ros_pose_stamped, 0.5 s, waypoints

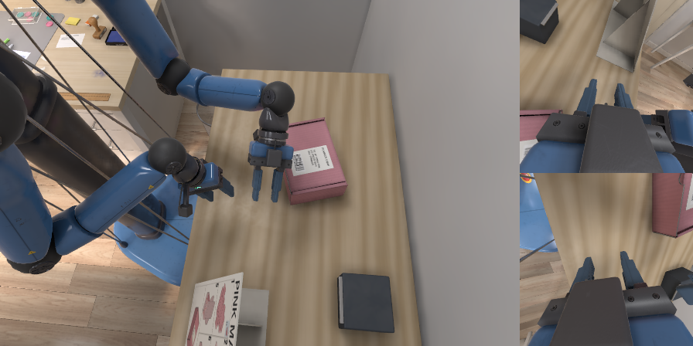R 290 -124 842, 32 3 -95, 95 6 32, 50. L 411 -164 913, -16 -78 -61, -97 0 26, 35. Base. Camera 430 -447 1591, -4 45 -89, 100 -1 -5
right_pose: {position: {x: 0.2899, y: -0.1240, z: 0.8424}, orientation: {x: 0.677, y: 0.718, z: 0.120, w: 0.108}}
right_gripper: {position: 0.0501}
left_pose: {position: {x: 0.4105, y: -0.1644, z: 0.9133}, orientation: {x: 0.672, y: -0.593, z: 0.218, w: 0.385}}
left_gripper: {position: 0.0350}
base: {forward: 0.0000, left: 0.0000, turn_left: 0.000}

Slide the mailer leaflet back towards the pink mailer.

right_pose: {position: {x: 0.2191, y: -0.1652, z: 0.8333}, orientation: {x: 0.706, y: 0.708, z: 0.015, w: 0.013}}
left_pose: {position: {x: 0.3472, y: -0.2862, z: 0.9371}, orientation: {x: 0.666, y: -0.557, z: 0.136, w: 0.477}}
base: {forward: -0.0001, left: 0.0000, turn_left: 0.000}
